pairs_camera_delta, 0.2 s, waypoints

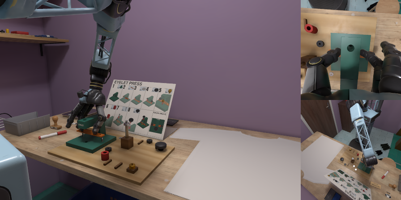R -279 125 915, -16 98 -10, -88 -10 46, 54, tips 0 -40 176, 30 95 176, 0 36 178, -30 95 176. Base. Camera 405, 0 -98 -21

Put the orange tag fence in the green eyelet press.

position x=+4 y=+0 z=+8 rotation rx=+0.2 ry=-0.1 rz=-0.1 grip=-14 thumb thumb_x=+0 thumb_y=+20 thumb_z=-5 index index_x=+0 index_y=+0 index_z=+0 middle middle_x=+0 middle_y=-30 middle_z=-9 ring ring_x=+0 ring_y=+0 ring_z=+0 | base forward=+0 left=+0 turn_left=+0.0
